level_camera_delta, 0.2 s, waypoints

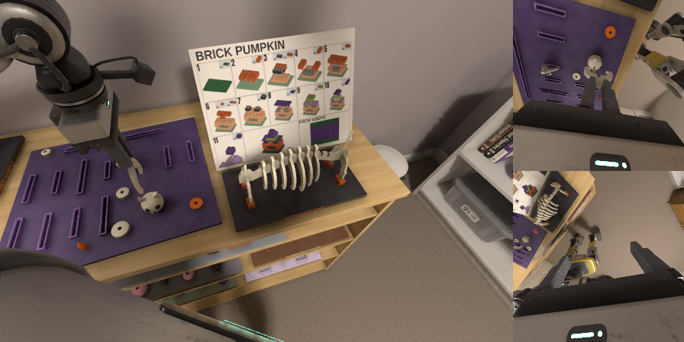R 319 -47 119, 0 100 0, 96 0 -29, 110. L -233 305 260, -1 100 0, 31 0 -95, 13. Base. Head 17 53. Camera 506, 0 80 60, 100 0 0

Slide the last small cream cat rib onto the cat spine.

R500500500500500500500 L551494512500500499487
